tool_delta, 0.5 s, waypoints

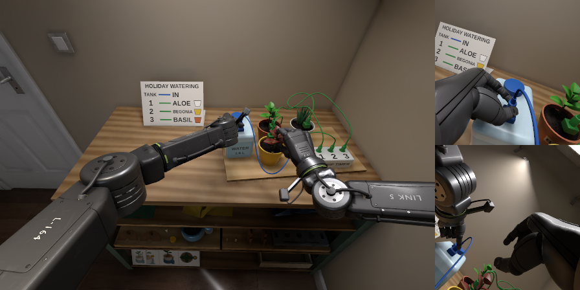R 171 363 409, -11 53 84, -23 -84 49, 14, tips 13 21 104, 13 58 106, 5 37 62, -8 34 55, -18 33 50. L 83 443 586, 65 59 47, 58 1 -82, 1, tips 13 -30 104, 14 -50 105, 5 -37 53, -8 -36 47, -18 -35 43. Base. Head -5 43. Camera 613, 0 68 73, 100 0 0

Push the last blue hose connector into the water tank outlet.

R500500500500500500501t500500500i500500499m500500500r500500500l500500499 L499500500500500500505t501504500i500497501m500500500r500501500l501501501 B500500500
